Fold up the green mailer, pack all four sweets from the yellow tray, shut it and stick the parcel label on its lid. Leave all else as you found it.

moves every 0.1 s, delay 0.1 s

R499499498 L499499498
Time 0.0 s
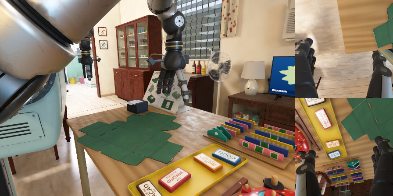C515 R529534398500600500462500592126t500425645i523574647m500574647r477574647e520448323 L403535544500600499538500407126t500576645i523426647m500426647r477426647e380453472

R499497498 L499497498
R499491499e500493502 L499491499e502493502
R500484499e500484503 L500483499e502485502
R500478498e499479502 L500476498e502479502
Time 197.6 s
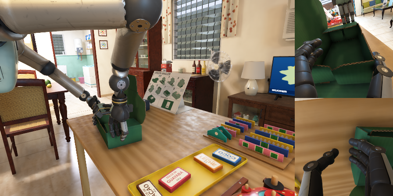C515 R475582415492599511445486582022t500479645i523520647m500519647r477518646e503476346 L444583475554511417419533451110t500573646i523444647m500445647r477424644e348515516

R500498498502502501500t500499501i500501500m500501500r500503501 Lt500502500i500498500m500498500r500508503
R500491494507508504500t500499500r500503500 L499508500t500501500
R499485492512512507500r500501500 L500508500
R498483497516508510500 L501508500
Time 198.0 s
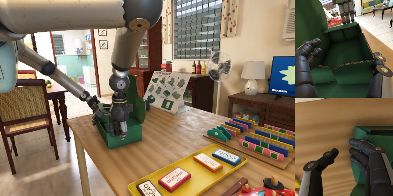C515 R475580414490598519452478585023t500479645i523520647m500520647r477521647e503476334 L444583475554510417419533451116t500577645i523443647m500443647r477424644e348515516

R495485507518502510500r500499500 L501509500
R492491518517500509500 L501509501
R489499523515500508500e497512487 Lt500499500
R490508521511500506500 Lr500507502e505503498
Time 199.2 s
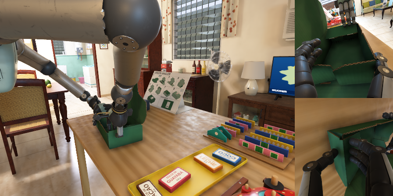C515 R469582424476584548462446575024t500478645i523521647m500520647r477520647e501486326 L445583475554511417419533451117t500577644i523443647m500443647r477426644e349515516

R499506502493500497500r500499499
R500504501496500498500
hold
hold
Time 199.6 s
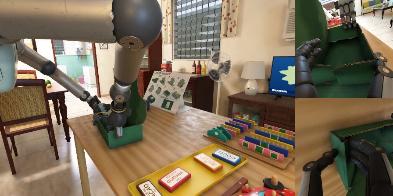C515 R468584425479588542460453579025t500478645i523520647m500520647r477520646e502486331 L445583475554511417419533451117t500577644i523443647m500443647r477426644e349515516

R503503500496499498500
R504506501491499495500i500499499 Lt500496502i500501500m500501500r500507503
R503508501489499494500m500498499r500498500 Lt500493503i500502500m500502500r500508503
R502510501489500494500
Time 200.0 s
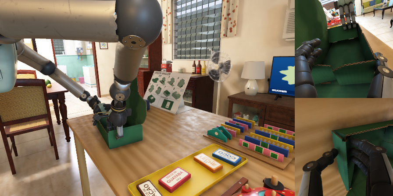C515 R469585425482592535458461582026t500478645i523521647m500522647r477521646e503484339 L445583475554511417419533451116t500577644i523443647m500443647r477425644e349515516

R502510500490500495500i500498499r500497500 Lt500492503i500503500m500503500r500510503
R501509500491500495500i500498500 Lt500493503i500503500m500503500r500511503
R500508499494500497500i500498500m500498500 Lr500510503
R500507499497500498500i500498500 Lt500497501i500501500m500501500
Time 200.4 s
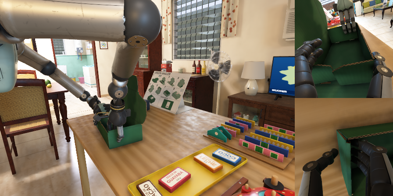C515 R469589425489597522455475586025t500478645i523521646m500521646r477520647e502484350 L445583475555511417419533451108t500572646i523446647m500446647r477427645e349515516

R501505499m500498500 Lt500499500i500499500m500499500r500508503
R501502499499500500500i500498500 Lt500501500
Rm500498500 Lm500498500r500507503
Ri500498500 Lt500501500i500499500
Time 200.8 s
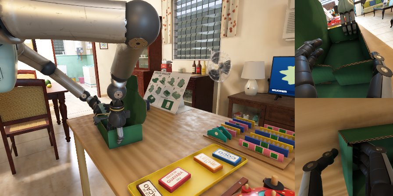C515 R469591425489597520455477587024t500478645i523520647m500520647r477520647e502484351 L445583475555511417419533451109t500573646i523446647m500446647r477427645e349515516

Rt500501500i500499500m500499500 Li500499500r500507502
R501501500502500501500t500505500m500500499r500499500 Lt500498501
R501502500504500502500i500501500m500501500r500499500 Lt500496501i500501500m500501500r500509503
R501502500505500502500i500501500r500500499
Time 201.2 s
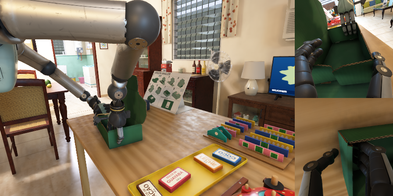C515 R469591425488597522455475586021t500481645i523520647m500520646r477520647e502485349 L445583475554511417419533451111t500574646i523445647m500445647r477427644e349514516

R501501499506500503500t500505500i500500499r500500499
R501500499507500504500i500499500r500499500 Lt500498501
R501499498508500505500t500504500i500499500r500501500 Lt500499500i500499500r500508502
R501499498507500504500t500505500i500499500e500502479 Lt500501500m500499500r500507502
